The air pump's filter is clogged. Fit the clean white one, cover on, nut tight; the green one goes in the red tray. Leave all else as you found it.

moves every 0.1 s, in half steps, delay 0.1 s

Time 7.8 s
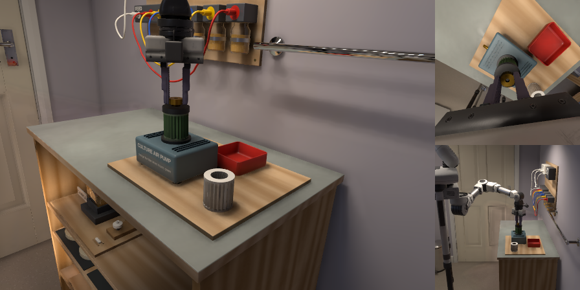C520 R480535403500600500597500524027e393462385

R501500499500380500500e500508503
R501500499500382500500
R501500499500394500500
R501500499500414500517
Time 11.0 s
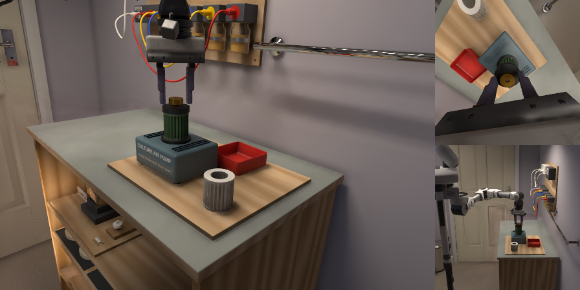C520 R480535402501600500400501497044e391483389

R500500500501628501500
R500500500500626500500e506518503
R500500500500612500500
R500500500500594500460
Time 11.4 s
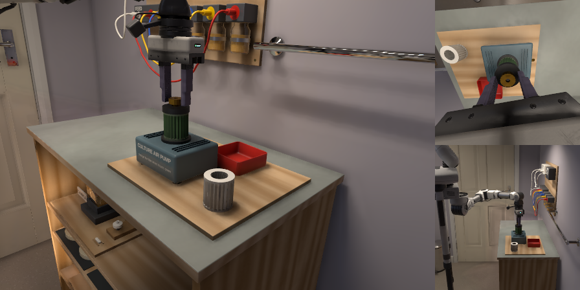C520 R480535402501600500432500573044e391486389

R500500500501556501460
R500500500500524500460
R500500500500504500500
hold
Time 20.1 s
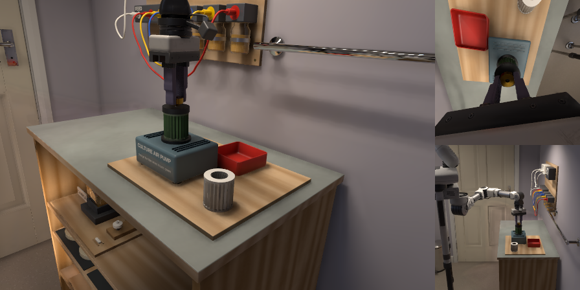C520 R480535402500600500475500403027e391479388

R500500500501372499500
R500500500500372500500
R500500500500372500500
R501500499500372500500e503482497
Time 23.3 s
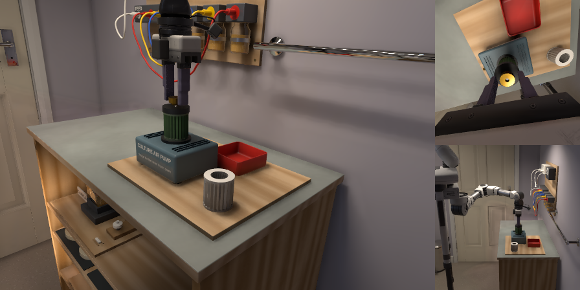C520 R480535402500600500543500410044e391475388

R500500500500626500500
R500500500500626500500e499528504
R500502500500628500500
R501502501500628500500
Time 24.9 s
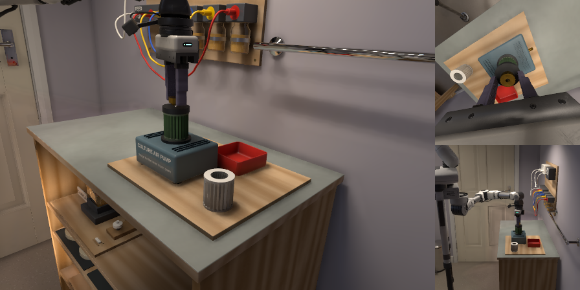C520 R480535402500600500453500588043e391486389

hold
R500500500500498500471
hold
hold
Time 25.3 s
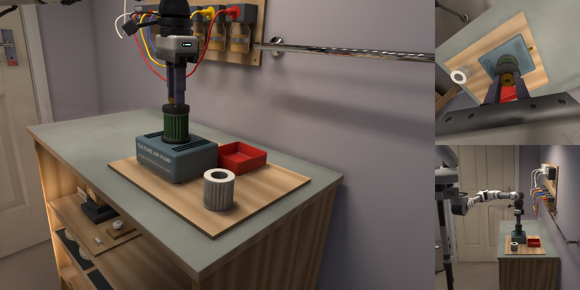C520 R480535403500600500453500588027e391486389

R501500499500466500500e504504501
R501500499500428500500
R501500499500398500500
R500500500500382500500
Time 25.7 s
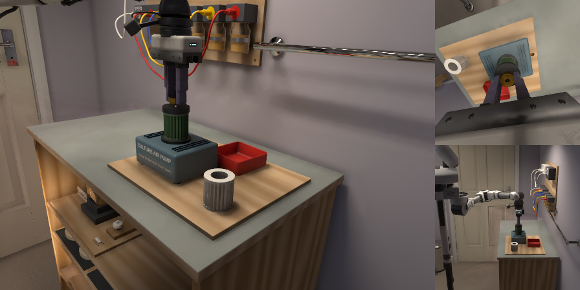C520 R480535403500600500421500562027e391486389

R500500500500374500500
R501500499500372500500
R501500499500372500500
R501500499500372500500
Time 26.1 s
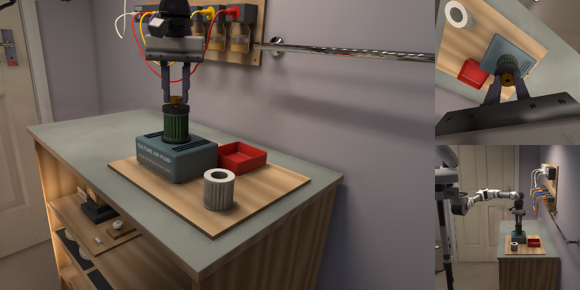C520 R480535403500600500402500479027e391483389

R501500499500372500500
R501500499500372500500
R501500499500372500500e499490499
R501500499500372500500
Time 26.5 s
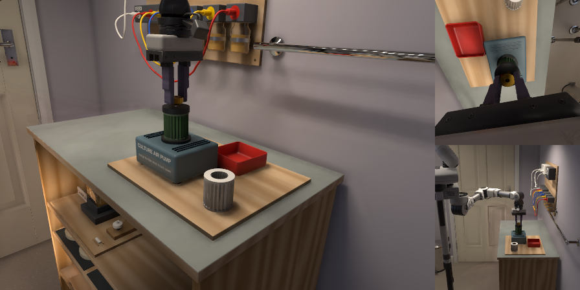C520 R480535403500600500455500411027e391479388

R501500499500372500500
R501500499500372500500
R501500499500372500500
R501500499500372500500
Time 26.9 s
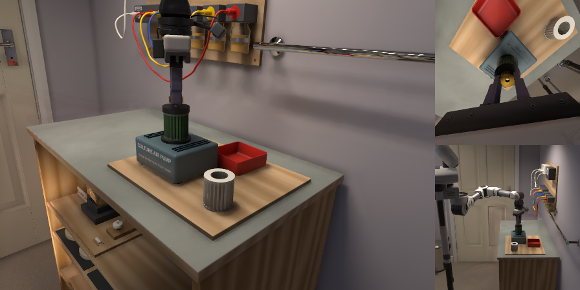C520 R480535402500600500540500408027e391476388

R501500499501372499500
R501500499500372500500
R500500500500372500500
R500500500500372500500
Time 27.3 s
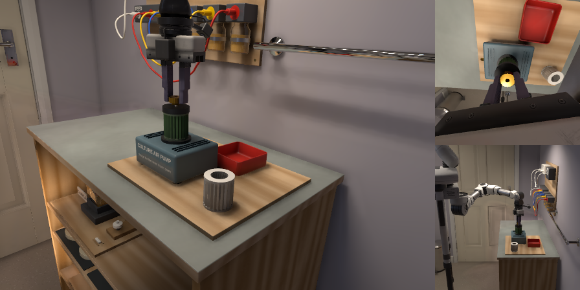C520 R480535402500600500596500473027e391471387

R500500500500372500500e503478494
R500500500500372500500
R500500500500372500500
R500500500500374500500
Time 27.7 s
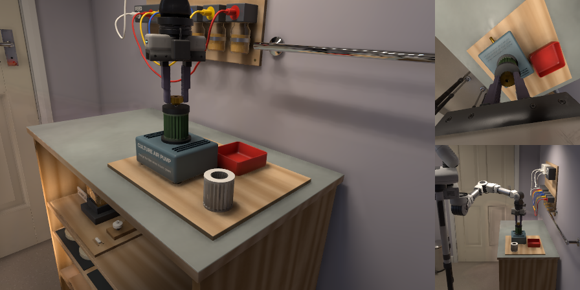C520 R480534402500600500582500558027e392465385

R500500500500388500500
R500500500500406500517
R500500500500442500500
hold
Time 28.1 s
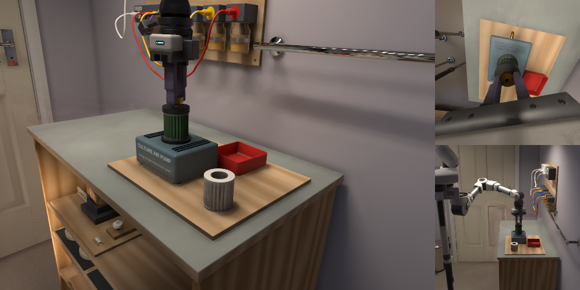C520 R480534402500600500530500595027e393460384

hold
hold
hold
R500500500500506500500
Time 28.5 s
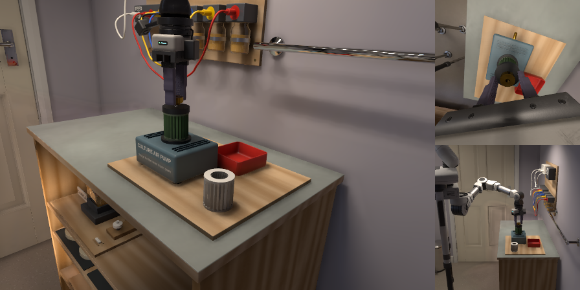C520 R480534402500600500529500596044e393460384

R500500500500532500500
R500500500500564500500
R500500500500594500500e494528509
R500500500500610500500
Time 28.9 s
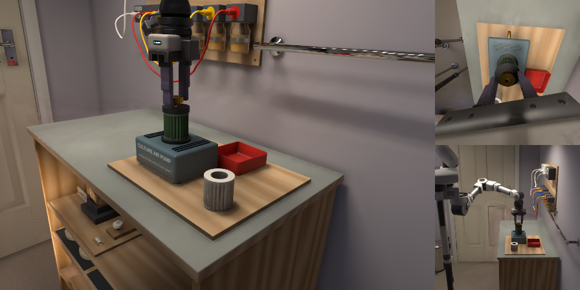C520 R480534402500600500563500578044e392463385

R500500500500616500500
R500500500500618500500
R500500500500620500500
R500500500500620500500
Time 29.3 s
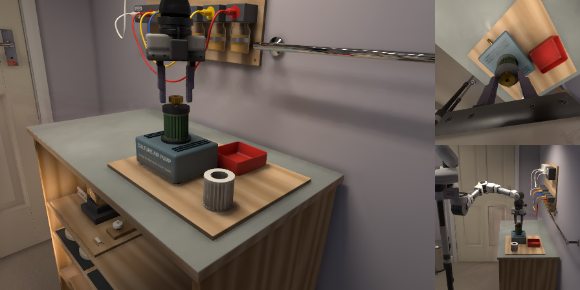C520 R480534402500600500600500507044e391469386

R500500500500618500500e499530507
R500500500500618500500
R500500500501620499500
R500500500500620500500
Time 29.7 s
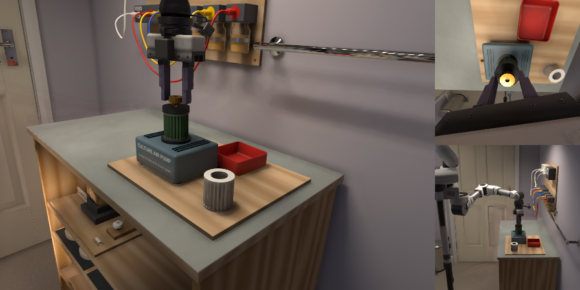C520 R480534402500600500573500432044e391474387

R500500500500618500500
R501500499500618500500
R500500500500620500500
R500500500500620500500
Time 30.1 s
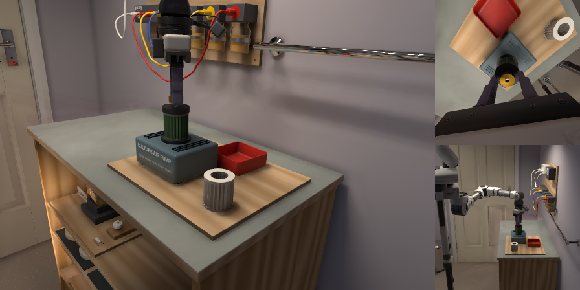C520 R480534402500600500499500400044e391478388

R500500500500620500500
R500500500500618500500
R500500500500618500500e500520503
R500502500500618500500
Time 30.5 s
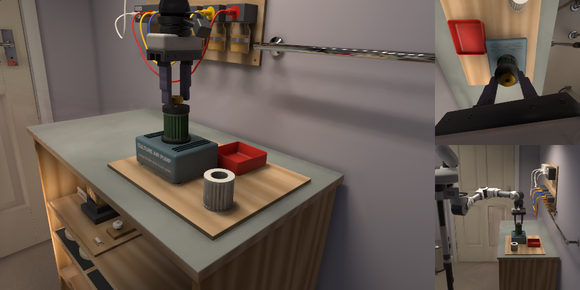C520 R480534402500600500426500433044e391481389

R500500500500620500500
R500500500501618501500
R500500500501606501500
R500500500500586500460
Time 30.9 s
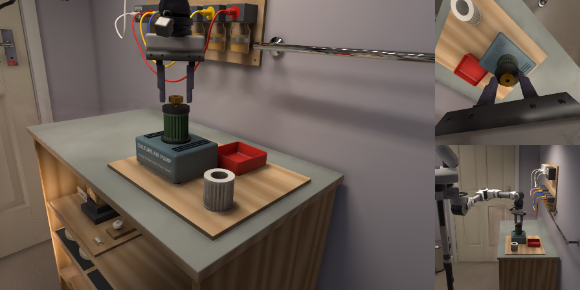C520 R480534402500600500400500506044e391484389

R500500500500552500460
R500500500500522500460
hold
R500500500500500500470
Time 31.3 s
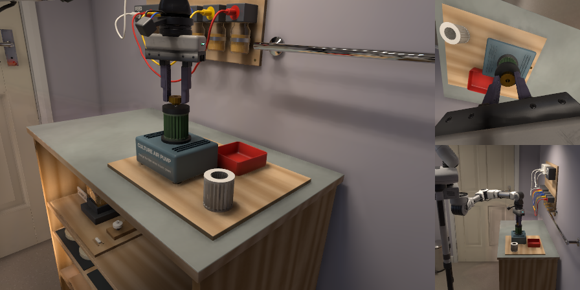C520 R480534402500600500404500529027e391484389

hold
R500500500500494500500
R500500500500466500500
R500500500500436500500
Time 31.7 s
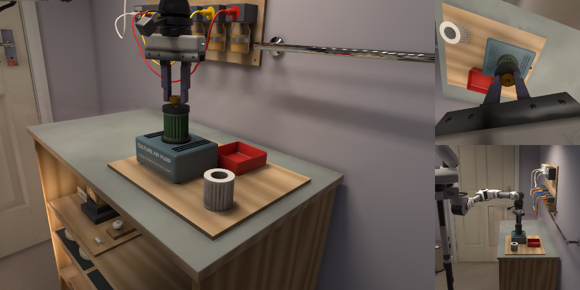C520 R480534402500600500402500521027e391484389

R500500500500406500500e500498500
R500498500500390500500
R500498500500382500500
R500498500500382500500
